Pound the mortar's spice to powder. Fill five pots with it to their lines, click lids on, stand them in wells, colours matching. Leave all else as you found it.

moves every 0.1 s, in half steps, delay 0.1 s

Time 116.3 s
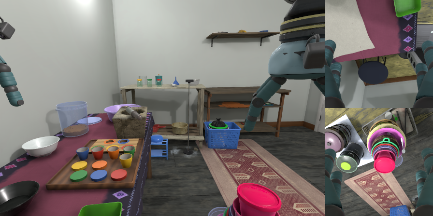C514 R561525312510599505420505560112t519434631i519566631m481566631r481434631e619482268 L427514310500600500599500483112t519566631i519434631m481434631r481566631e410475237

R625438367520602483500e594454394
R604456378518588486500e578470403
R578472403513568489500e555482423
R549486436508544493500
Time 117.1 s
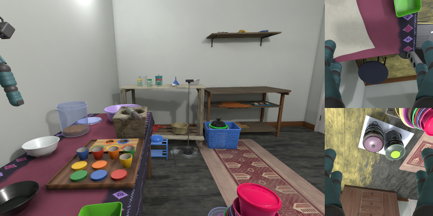C514 R582515289523597508470499595112t519434631i519566631m481566631r481434631e636475249 L427514310500600500599500483112t519566631i519434631m481434631r481566631e409475237

hold
hold
hold
R503498495
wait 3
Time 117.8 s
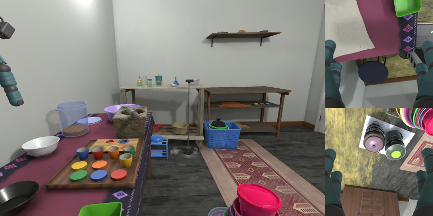C514 R582515288523597508470500595112t519434631i519566631m481566631r481434631e636475249 L427514310500600500599500483112t519566631i519434631m481434631r481566631e410475237

hold
hold
L509502501503502495500
L523508507506504487500e496508501
L545516517511506475500e492516501
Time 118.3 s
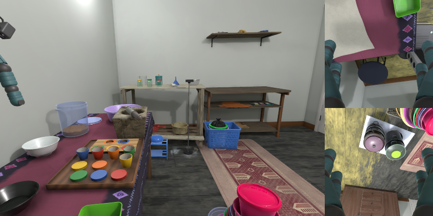C514 R582515288523597508470500595112t519434631i519566631m481566631r481434631e636475249 L428514310503600501598497482112t519566631i519434631m481434631r481566631e409475237

L570522528517508463500e488524502
L596522538523510446500e484532503
L622516545529510432500e481542506
L646500550534508417500e479550507
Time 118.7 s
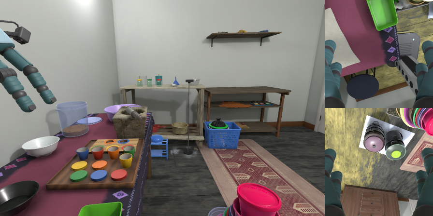C514 R582515288523597508470500595112t519434631i519566631m481566631r481434631e636475249 L442518317528595511594475475112t519566631i519434631m481434631r481566631e407479238

L666478554536502404500e476562512
L677450554535496394500e477572520
L677422554530488385500e482572529
L666396554523480377500
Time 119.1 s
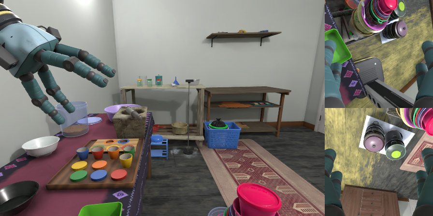C514 R582515288523597508470500595112t519434631i519566631m481566631r481434631e636475249 L471512326573562527568435467112t519566631i519434631m481434631r481566631e404490241

L648380555512470374500
L621378558497460375500
L597396561478454381500
L578430561459450391500
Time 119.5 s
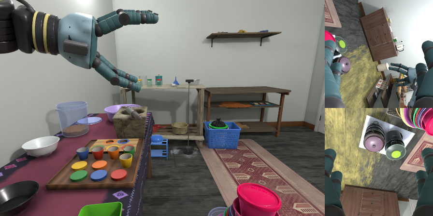C514 R582515288523597508470500595112t519434631i519566631m481566631r481434631e636475249 L493491336589503545516405474112t519566631i519434631m481434631r481566631e402502248

L573476558440448410500
L572526548423450430500
L569556537402452443500
L551564528372456436500e538516585
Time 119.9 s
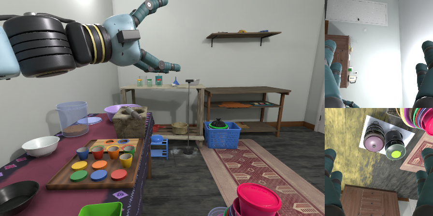C514 R582515288523597508470500595112t519434631i519566631m481566631r481434631e636475249 L503490346570488571473404510112t519566631i519434631m481434631r481566631e406511260

L533564512350456424500e540492579
Re500498500 L527566485338452422500e543472574
Re500502500 L526572450339448432500e544458570
L523572415348446452500e545446561
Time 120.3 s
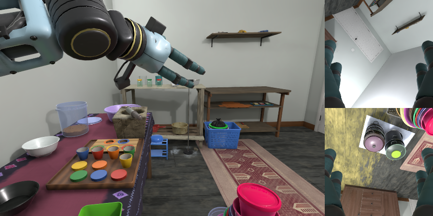C514 R582515288523597508470500595112t519434631i519566631m481566631r481434631e636475249 L508502347553530580430461560112t519566631i519434631m481434631r481566631e413509273

L514568386364446475500e544442553
L498556368379446495500e543434543
L483542363397448512500e541434535
L470526367413450524500e538434528
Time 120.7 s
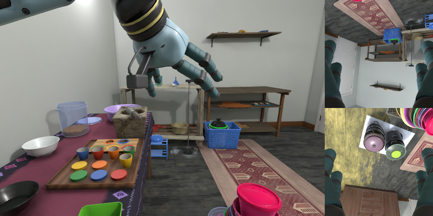C514 R582515288523597507470500595112t519434631i519566631m481566631r481434631e636475249 L509514327537575555411510545112t519566631i519434631m481434631r481566631e419499280

L461514380431456528500e533442519
L458502396447462532500e530448514
L460496416459468530500e524456509
L467494437471476526500e519466507
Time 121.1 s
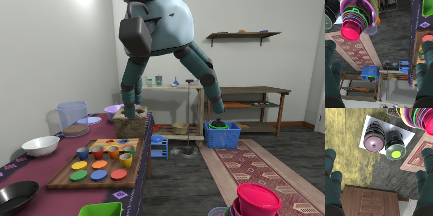C514 R582515288523597507470500595112t519434631i519566631m481566631r481434631e636475249 L502516308513594532402506519112t519566631i519434631m481434631r481566631e423490282

L476494459482484516500
L486496477490492509500
hold
L499498496
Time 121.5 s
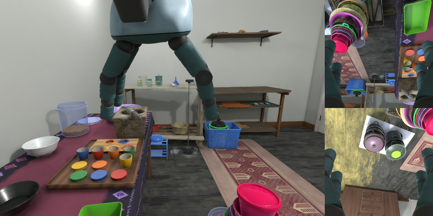C514 R582515288523597507470500595112t519434631i519566631m481566631r481434631e636475249 L498515303503597525401500512112t519566631i519434631m481434631r481566631e425487282

hold
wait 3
L501498496
hold
hold
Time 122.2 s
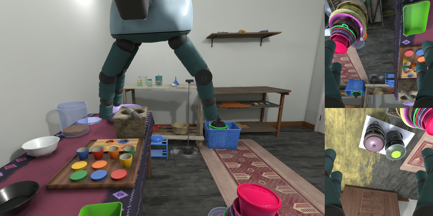C514 R582515288523597508470500595112t519434631i519566631m481566631r481434631e636475249 L498515303503597524401500512112t519566631i519434631m481434631r481566631e425487282

hold
hold
B500498500
B499493501
B498487502
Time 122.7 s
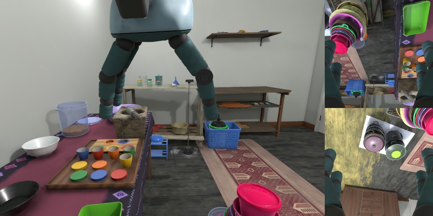C514 R582515288523597507470500595112t519434631i519566631m481566631r481434631e637475248 L499515303503597524401500512112t519566631i519434631m481434631r481566631e426487282

B498481503
B497476503
B497470504
B496465505
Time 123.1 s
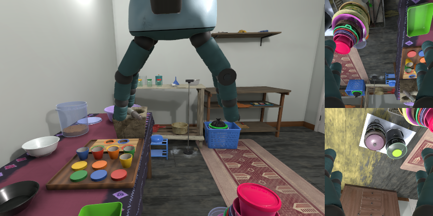C514 R590515286523597508469500595112t519434631i519566631m481566631r481434631e646475246 L506515300503597524401500511112t519566631i519434631m481434631r481566631e435487278

B496460506
B495455507
B494450507
B494446507
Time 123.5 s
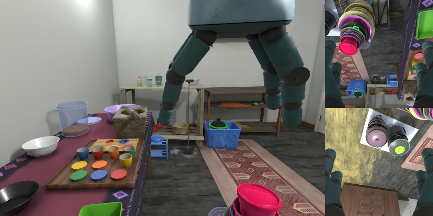C514 R606515282523597508467500595112t519434631i519566631m481566631r481434631e664475244 L522515295503597525400500509112t519566631i519434631m481434631r481566631e452487271

B494443508
B493439509
B493436509
B493433509
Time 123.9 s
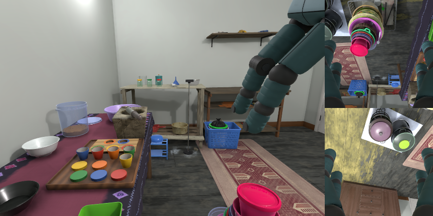C514 R629515277523597509465500594112t519434631i519566631m481566631r481434631e688475240 L544515288502597525400500507112t519566631i519434631m481434631r481566631e475487262

B493431510
B492429510
B492428510
B492427510
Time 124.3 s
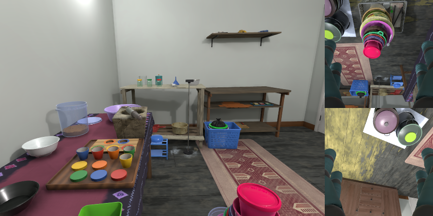C514 R656515272523597509462500593112t519434631i519566631m481566631r481434631e716475237 L571515280501597525400500504112t519566631i519434631m481434631r481566631e503487252

B492427511
B492427511
B492428510
B492429510
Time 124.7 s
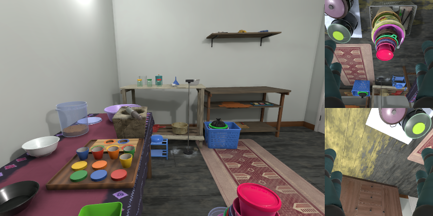C514 R684515268522597510459500591112t519434631i519566631m481566631r481434631e745475234 L599515273500597525400500501112t519566631i519434631m481434631r481566631e532487243

B493430510
B493432510
B493434509
B493437509
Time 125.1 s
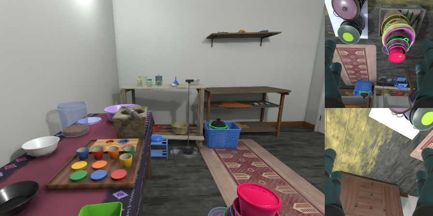C514 R711515265522597511457500590112t519434631i519566631m481566631r481434631e773475233 L626515267500597525400500498112t519566631i519434631m481434631r481566631e560487235

B494441509
B494445508
B494448507
B494452507
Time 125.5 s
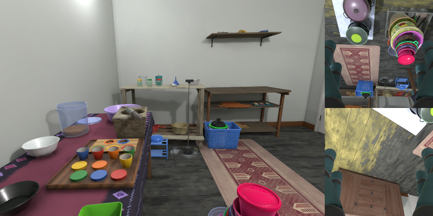C514 R734515262522597511455500589112t519434631i519566631m481566631r481434631e796475232 L649515263499597525400500495112t519566631i519434631m481434631r481566631e583487230

B495457506
B496462505
B496468505
B497473504
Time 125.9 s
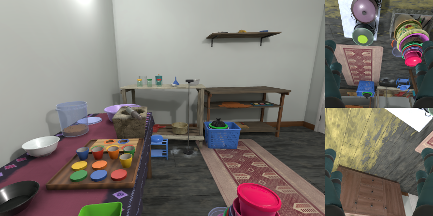C514 R751515261521597512453500588112t519434631i519566631m481566631r481434631e812475232 L666515260498597525400500494112t519566631i519434631m481434631r481566631e598487226

B498479503
B498484502
B499490502
B499495501
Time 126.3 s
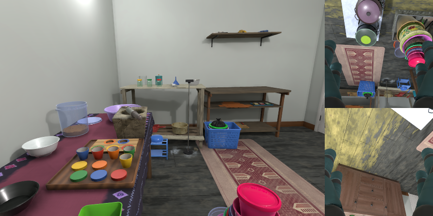C514 R758515261521597512452500588112t519434631i519566631m481566631r481434631e819475232 L673515259498597525400500493112t519566631i519434631m481434631r481566631e605487224

B500497502
B500494506
B500489512
B500483517
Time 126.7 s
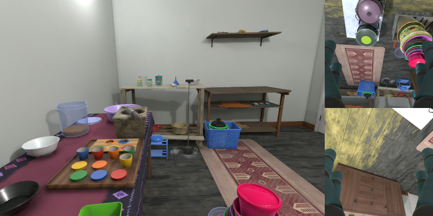C514 R758515261522597512451500587112t519434631i519566631m481566631r481434631e820475234 L673515258498597525400500491112t519566631i519434631m481434631r481566631e607487222

B501477522
B501472527
B501468532
B501464536
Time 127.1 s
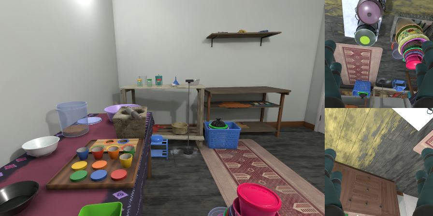C514 R763515264520597514445500584112t519434631i519566631m481566631r481434631e826475242 L678515255496597524401500484112t519566631i519434631m481434631r481566631e615487214

B501460541
B502456545
B502451549
B503447552
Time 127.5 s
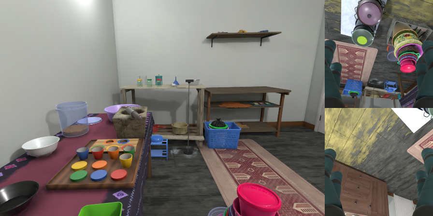C514 R768515271519597516435500576112t519434631i519566631m481566631r481434631e834475258 L685515251493597524404500472112t519566631i519434631m481434631r481566631e628487202

B503444556
B503441560
B503438563
B504435565
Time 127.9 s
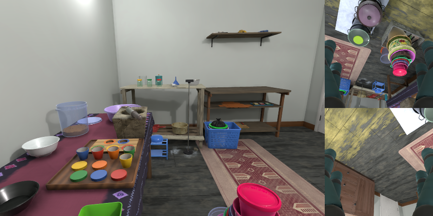C514 R775515281516597519423500564112t519434631i519566631m481566631r481434631e842475280 L696515247489597522410500456112t519566631i519434631m481434631r481566631e649487188

B504433567
B504431569
B505430571
B505428572
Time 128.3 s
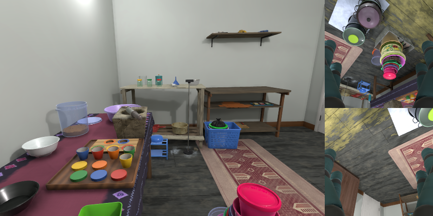C514 R780515293511597522412500547112t519434631i519566631m481566631r481434631e846475307 L710515245485597520421500439112t519566631i519434631m481434631r481566631e676487178

B505427573
B505427574
B505427574
B505427574
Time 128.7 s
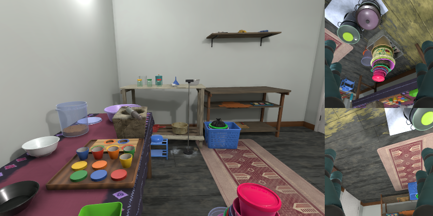C514 R783515308506597524403500526112t519434631i519566631m481566631r481434631e844475336 L725515245481597516436500423112t519566631i519434631m481434631r481566631e707487172

B505427573
B505428572
B505430571
B504431570
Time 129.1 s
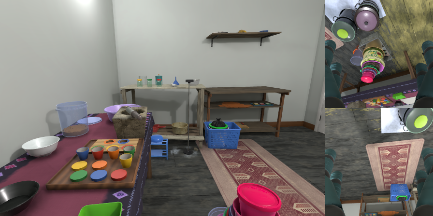C514 R782515323501597524400500505112t519434631i519566631m481566631r481434631e836475363 L740515250478597511455500411112t519566631i519434631m481434631r481566631e737487174

B504433567
B504435565
B504438562
B503441560
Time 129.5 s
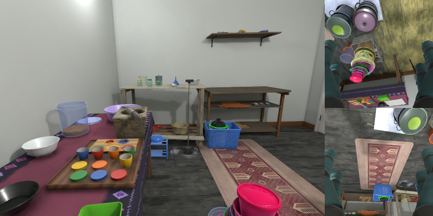C514 R778515337496597524401500485112t519434631i519566631m481566631r481434631e824475386 L752515256476597507473500404112t519566631i519434631m481434631r481566631e764487181

B503444556
B502447553
B502451549
B502455545
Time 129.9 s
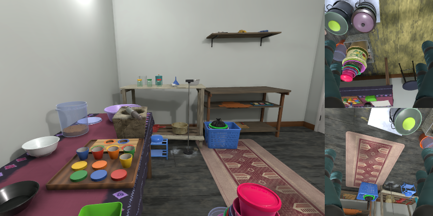C514 R773515347492597523405500468112t519434631i519566631m481566631r481434631e810475403 L760515263475597503490500401112t519566631i519434631m481434631r481566631e784487191

B502460541
B501464537
B501469532
B501473527
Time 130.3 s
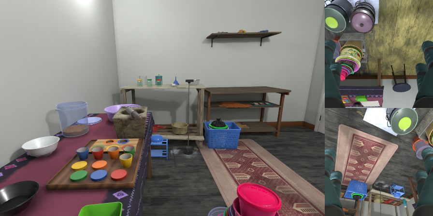C514 R769515354489597522410500457112t519434631i519566631m481566631r481434631e800475413 L766515269475597500502500400112t519566631i519434631m481434631r481566631e797487199

B500478522
B500483517
B500488512
B500493507
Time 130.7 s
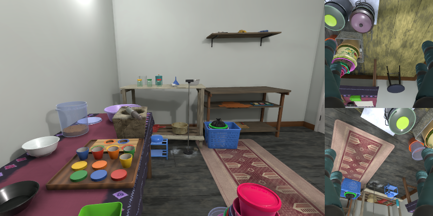C514 R766515357488597521412500452112t519434631i519566631m481566631r481434631e794475417 L769515272475597498508500400112t519566631i519434631m481434631r481566631e803487204

B500496502
B500494500
B500487500
B501478500
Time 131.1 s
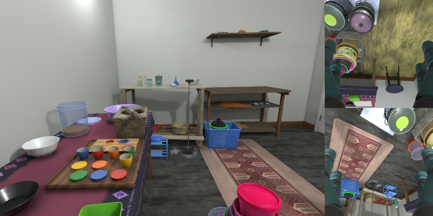C514 R766515358488597522413500451112t519434631i519566631m481566631r481434631e794475420 L769515273475597498509500400112t519566631i519434631m481434631r481566631e804487207

B501469500
B501461500
B501454500
B501449500
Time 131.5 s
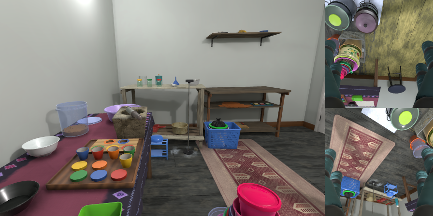C514 R765515373488597521413500451112t519434631i519566631m481566631r481434631e793476436 L768515288475597498509500400112t519566631i519434631m481434631r481566631e803487223

B501444500
B501439500
B501435500
B501432500
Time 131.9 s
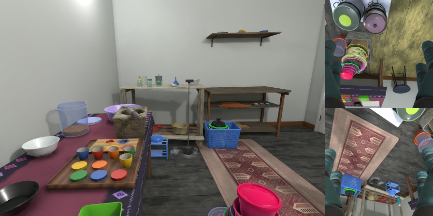C514 R764515397488597521413500451112t519434631i519566631m481566631r481434631e791475462 L767515312475597498509500400112t519566631i519434631m481434631r481566631e801487249

B502431500
B502431501
B502431501
B501432500
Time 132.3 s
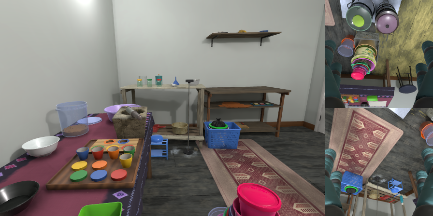C514 R762515427488597521413500451112t519434631i519566631m481566631r481434631e789475491 L765515342475597498509500400112t519566631i519434631m481434631r481566631e800487278

B501435500
B501439500
B501443500
B501448500
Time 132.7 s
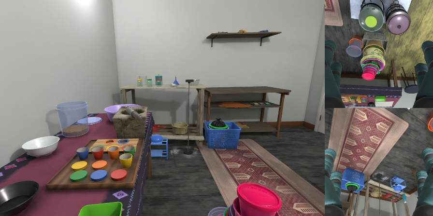C514 R760515455488597521413500451112t519434631i519566631m481566631r481434631e788475518 L763515370475597498509500400112t519566631i519434631m481434631r481566631e798487305

B501454500
B501461500
B501469500
B501477500
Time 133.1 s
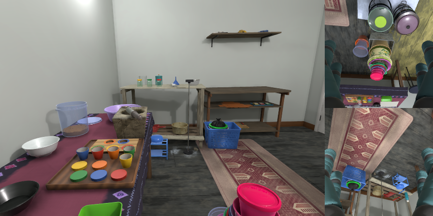C514 R759515474488597521413500451112t519434631i519566631m481566631r481434631e787475535 L762515389475597498509500400112t519566631i519434631m481434631r481566631e797487322

B500485500
B500492500
B502496500
B506494500
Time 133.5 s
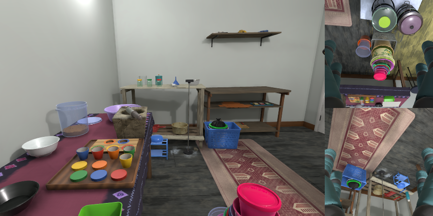C514 R759515480488597521413500451112t519434631i519566631m481566631r481434631e786475540 L762515395475597498509500400112t519566631i519434631m481434631r481566631e797487327

B512489500
B518483500
B523477499
B528471498
